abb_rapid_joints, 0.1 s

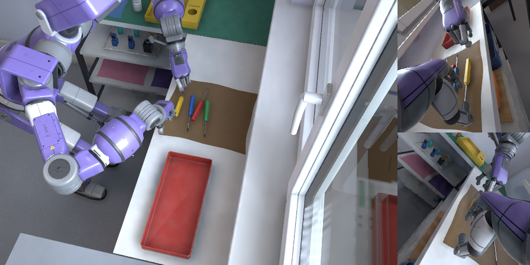R joints 111 58 -77 119 97 -57 -37, 462 -96 792, 15 3 -99, -2 100 3, 18, tips 17 24 106, 17 71 108, 6 44 74, -10 40 66. L joints 112 57 -79 127 73 -55 5, 470 86 792, 11 2 -99, -43 90 -3, 19, tips 17 -23 107, 17 -70 108, 7 -44 74, -10 -40 66. Torso joints 247. Camera 758 -858 1970, -12 53 -84, 97 23 1
T_ROB_R: MoveAbsJ [111.4,57.8,-77.2,119.4,97.3,-56.8,-37.5], vmax, fine, tool0;
T_ROB_R: g_MoveTo 18.5;
T_ROB_R: Set_thumb [16.9,23.7,106.2];
T_ROB_R: Set_index [16.9,70.7,107.7];
T_ROB_R: Set_middle [6.3,43.6,74.2];
T_ROB_R: Set_ring [-10.0,40.1,66.3];
T_ROB_L: MoveAbsJ [112.4,57.2,-79.2,126.8,73.4,-55.5,5.1], vmax, fine, tool0;
T_ROB_L: g_MoveTo 19.3;
T_ROB_L: Set_thumb [16.9,-22.7,106.7];
T_ROB_L: Set_index [16.8,-70.1,107.9];
T_ROB_L: Set_middle [6.6,-43.9,73.7];
T_ROB_L: Set_ring [-9.7,-39.9,65.6];
Set_torso [247.4];

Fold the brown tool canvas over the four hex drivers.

T_ROB_R: MoveAbsJ [111.4,57.8,-77.2,119.4,97.2,-56.8,-37.4], vmax, fine, tool0;
T_ROB_R: g_MoveTo 18.1;
T_ROB_R: Set_thumb [16.7,24.0,105.7];
T_ROB_R: Set_index [16.9,70.9,107.7];
T_ROB_R: Set_middle [6.3,43.2,74.2];
T_ROB_R: Set_ring [-10.0,40.5,66.3];
T_ROB_L: MoveAbsJ [112.1,59.6,-78.5,123.3,86.3,-53.8,-17.0], vmax, fine, tool0;
T_ROB_L: g_MoveTo 19.5;
T_ROB_L: Set_thumb [16.8,-22.7,106.7];
T_ROB_L: Set_index [16.4,-70.1,107.8];
T_ROB_L: Set_middle [6.6,-43.7,73.5];
T_ROB_L: Set_ring [-9.7,-40.0,64.9];
